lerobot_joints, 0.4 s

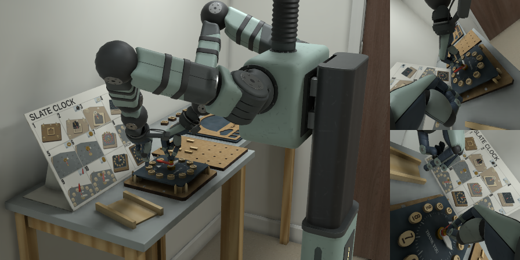R joints 117 1 46 127 48 37 12, 405 -25 81, 1 0 -100, 97 26 1, 0, tips 12 36 104, 15 44 105, 6 37 58, -8 35 52. L joints 122 44 35 126 15 3 -84, 403 116 111, 1 0 -100, -42 91 0, 0, tips 18 -37 67, 14 -41 105, 5 -36 62, -8 -34 55. Torso joints 769. Base. Camera -424 1337 741, 45 -83 -34, -88 -48 0
{"right_j1.pos": 116.7, "right_j2.pos": 0.8, "right_j3.pos": 46.3, "right_j4.pos": 126.5, "right_j5.pos": 48.4, "right_j6.pos": 37.2, "right_j7.pos": 12.4, "right_grip.pos": 0, "right_thumb_x.pos": 11.7, "right_thumb_y.pos": 36.0, "right_thumb_z.pos": 103.6, "right_index_x.pos": 14.6, "right_index_y.pos": 43.8, "right_index_z.pos": 104.8, "right_middle_x.pos": 5.6, "right_middle_y.pos": 36.9, "right_middle_z.pos": 58.5, "right_ring_x.pos": -8.4, "right_ring_y.pos": 34.5, "right_ring_z.pos": 52.1, "left_j1.pos": 121.9, "left_j2.pos": 44.0, "left_j3.pos": 35.4, "left_j4.pos": 126.3, "left_j5.pos": 15.4, "left_j6.pos": 3.4, "left_j7.pos": -83.9, "left_grip.pos": 0, "left_thumb_x.pos": 18.0, "left_thumb_y.pos": -37.2, "left_thumb_z.pos": 67.3, "left_index_x.pos": 14.4, "left_index_y.pos": -40.7, "left_index_z.pos": 104.7, "left_middle_x.pos": 4.7, "left_middle_y.pos": -36.2, "left_middle_z.pos": 62.4, "left_ring_x.pos": -8.1, "left_ring_y.pos": -33.9, "left_ring_z.pos": 55.2, "t1.pos": 768.9, "forward.pos": 0.0, "left.pos": 0.0, "turn_left.pos": 0.0}

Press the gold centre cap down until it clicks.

{"right_j1.pos": 118.0, "right_j2.pos": 0.7, "right_j3.pos": 46.9, "right_j4.pos": 127.4, "right_j5.pos": 49.0, "right_j6.pos": 35.6, "right_j7.pos": 13.3, "right_grip.pos": 0, "right_thumb_x.pos": 13.4, "right_thumb_y.pos": 40.6, "right_thumb_z.pos": 102.0, "right_index_x.pos": 15.4, "right_index_y.pos": 38.0, "right_index_z.pos": 102.7, "right_middle_x.pos": 5.6, "right_middle_y.pos": 36.9, "right_middle_z.pos": 58.6, "right_ring_x.pos": -8.4, "right_ring_y.pos": 35.1, "right_ring_z.pos": 51.5, "left_j1.pos": 122.3, "left_j2.pos": 44.2, "left_j3.pos": 35.4, "left_j4.pos": 126.9, "left_j5.pos": 15.6, "left_j6.pos": 3.6, "left_j7.pos": -83.8, "left_grip.pos": 0, "left_thumb_x.pos": 18.0, "left_thumb_y.pos": -37.3, "left_thumb_z.pos": 67.3, "left_index_x.pos": 14.0, "left_index_y.pos": -40.5, "left_index_z.pos": 105.3, "left_middle_x.pos": 4.7, "left_middle_y.pos": -36.2, "left_middle_z.pos": 62.4, "left_ring_x.pos": -8.2, "left_ring_y.pos": -33.5, "left_ring_z.pos": 55.6, "t1.pos": 768.5, "forward.pos": 0.0, "left.pos": 0.1, "turn_left.pos": 0.0}
